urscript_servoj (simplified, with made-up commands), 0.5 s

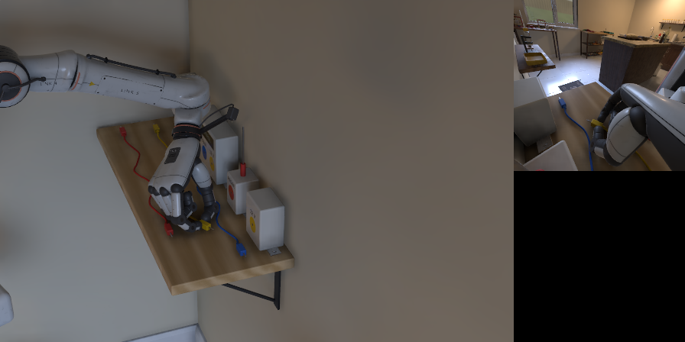R joints 15 28 84 -77 114 127, 535 -326 -2, 9 -45 -89, -96 -26 4, 0, tips 25 50 153, 26 82 156, 9 61 95, -14 58 85, -30 57 76. Torso joints 308. Base. Camera -364 -1525 1050, 56 64 -52, 76 -65 1
servoj([0.2695, 0.4971, 1.4733, -1.3434, 1.9950, 2.2245])
rq_move(255)
set_thumb([0.025, 0.050, 0.153])
set_index([0.026, 0.082, 0.156])
set_middle([0.009, 0.061, 0.095])
set_ring([-0.014, 0.058, 0.085])
set_little([-0.030, 0.057, 0.076])
set_torso([0.308])
set_base([0.000, 0.000, 0.0000])

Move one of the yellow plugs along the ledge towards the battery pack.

servoj([0.2695, 0.4904, 1.4711, -1.3496, 2.0051, 2.2131])
rq_move(254)
set_thumb([0.025, 0.055, 0.152])
set_index([0.026, 0.077, 0.154])
set_middle([0.009, 0.063, 0.092])
set_ring([-0.015, 0.060, 0.082])
set_little([-0.030, 0.058, 0.075])
